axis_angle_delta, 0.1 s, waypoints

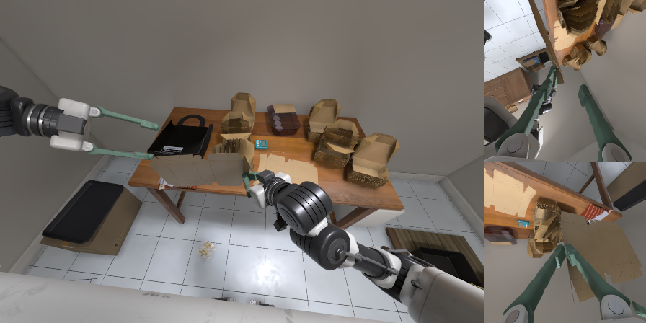R 451 16 318, 63 44 -63, -59 81 -2, 0. L 433 271 473, 28 -82 -51, 82 -8 57, 60. Head 6 52. Camera 159 7 768, 62 6 -78, 10 -100 0

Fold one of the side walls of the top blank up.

right position: -0.1 0.0 0.0; rotation: -0.45 -0.27 0.85 0.2
left position: -0.8 -2.1 -3.0; rotation: -0.46 -0.22 0.86 7.5
head: -0.5 0.0
